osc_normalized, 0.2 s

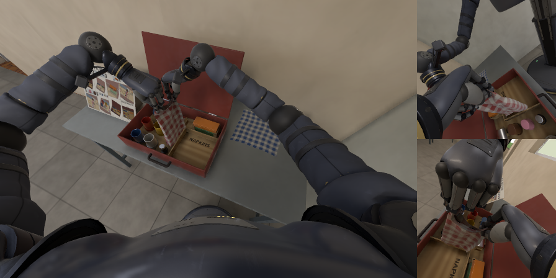R 571 122 331, -4 18 -98, 51 85 13, 0, tips 14 40 125, 25 48 125, 6 50 126, -10 43 56, -22 42 51. L 491 162 357, 3 -17 -99, 45 88 -14, 0, tips 14 -41 124, 25 -48 125, 6 -43 123, -10 -43 56, -22 -42 51. Base. Head -3 58. Camera 119 -4 727, 53 -3 -85, -5 -100 0

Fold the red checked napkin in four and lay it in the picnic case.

[0.058, 0.120, -0.008, 0.007, 0.003, 0.002, 1.00, 0.000, 0.000, 0.000, 0.000, 0.000, 0.000, 0.000, 0.000, 0.000, 0.000, 0.000, 0.000, 0.000, 0.000, 0.000, 0.056, 0.126, -0.006, -0.009, 0.006, -0.006, 0.99, 0.000, 0.000, 0.000, 0.000, 0.000, 0.000, 0.000, 0.000, 0.000, 0.000, 0.000, 0.000, 0.000, 0.000, 0.000, 0.000, 0.000, 0.000, 0.000, 0.000]
